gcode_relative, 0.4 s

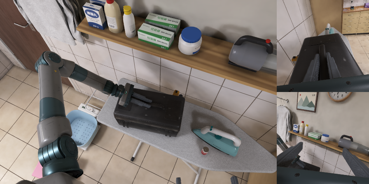R 480 -30 1601, 33 94 -7, 95 -32 4, 128. L 500 496 1078, 76 -50 -41, -55 -83 0, 22. Camera 331 -67 2216, 10 50 -86, 94 -32 -7

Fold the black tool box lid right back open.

T2 G91 G1 X-6.9 Y-9.8 Z16.0 A8.0 B-5.1 C-0.7 S0.3
